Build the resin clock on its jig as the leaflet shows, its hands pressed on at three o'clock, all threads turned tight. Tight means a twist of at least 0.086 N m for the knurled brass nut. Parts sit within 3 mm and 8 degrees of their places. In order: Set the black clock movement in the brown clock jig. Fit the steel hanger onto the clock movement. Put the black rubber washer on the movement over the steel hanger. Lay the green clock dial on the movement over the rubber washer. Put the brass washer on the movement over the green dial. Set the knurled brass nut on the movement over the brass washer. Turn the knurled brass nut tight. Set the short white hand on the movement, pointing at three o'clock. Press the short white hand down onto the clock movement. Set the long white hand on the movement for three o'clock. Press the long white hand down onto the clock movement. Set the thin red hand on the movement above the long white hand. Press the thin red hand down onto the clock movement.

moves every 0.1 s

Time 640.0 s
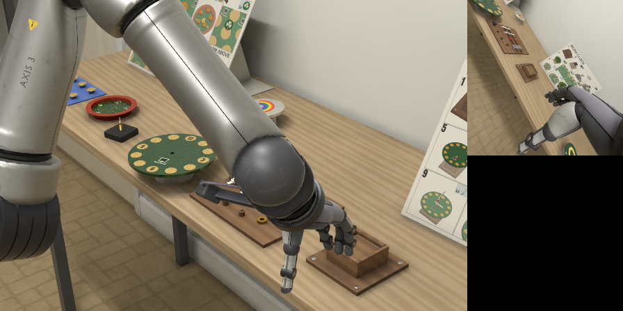C528 R520632428500600500561500579081t513490603i518589604m503590605r489590602e458543439

R499499501
R499497501
R499490501e500491500
R499480500e500482500
R499471500e499474500
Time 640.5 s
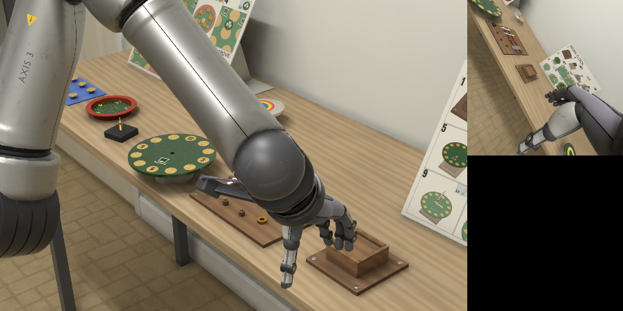C528 R520630428500600500561500579081t513490603i518589604m503590605r489590602e458541440

R499468500e498472500
R499469501e498472500
R499474501e501473500
R499482501e504478499
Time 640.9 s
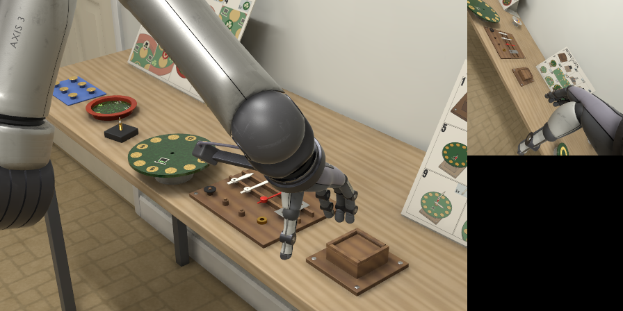C528 R519620428500600500561500579081t513490603i518589604m503590605r489590602e457532440

hold
hold
hold
hold
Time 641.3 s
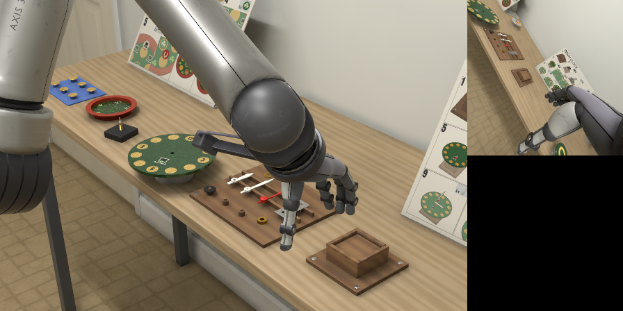C528 R519618428500600500561500579081t513490603i518589604m503590605r489590602e458528439

B501502499
B504506498
B509513495
B515520493
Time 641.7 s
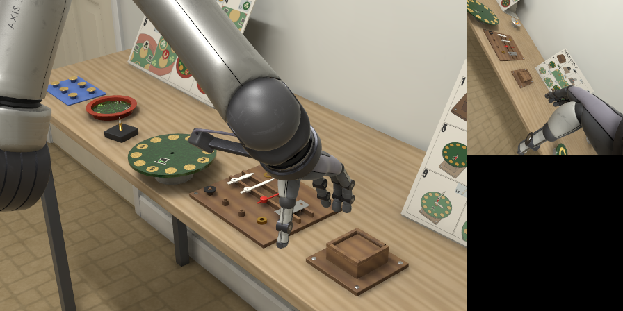C528 R518618430500600500562500578081t513490603i518589604m503590605r489590602e457528442

B520527490
B524533488
B527539486
B531543484
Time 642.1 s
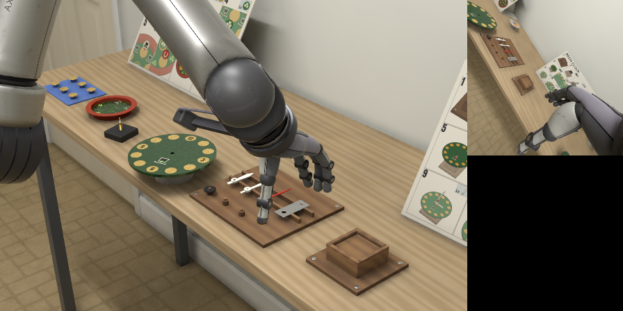C528 R513617444500600500565500576081t513490603i518589604m503590605r489590602e453528456

B535548482
B538551481
B539554480
B541556479
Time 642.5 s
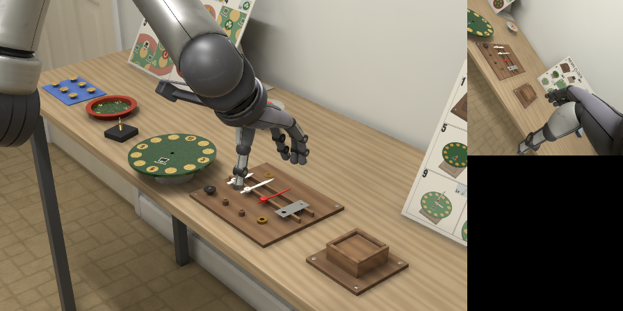C528 R506617464500600500569500572081t513490603i518589604m503590605r489590602e447528478

B542558479
B543559479
B542558479
B542557479
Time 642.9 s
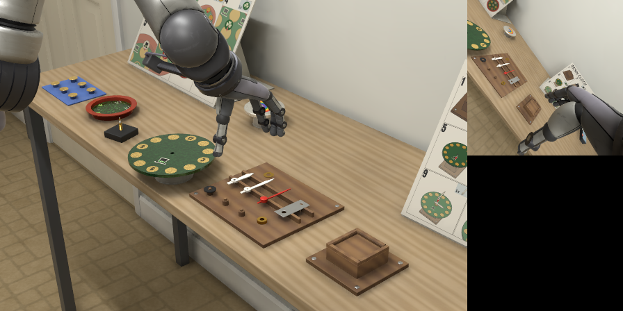C528 R500617486500600500574500568081t513490603i518589604m503590605r489590602e442528504

B540555479
B538552480
B535548482
B532544484
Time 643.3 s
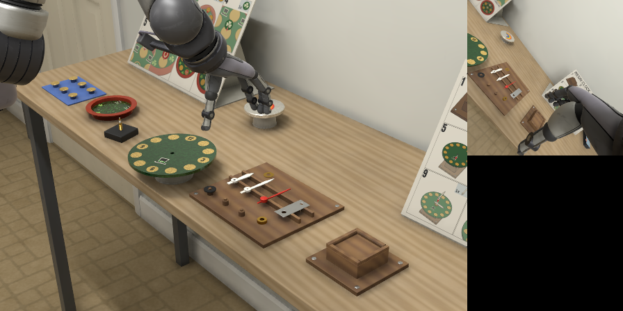C528 R496617506500600500577500563081t513490603i518589604m503590605r489590602e439529527

B529540486
B525534488
B520528490
B515522492
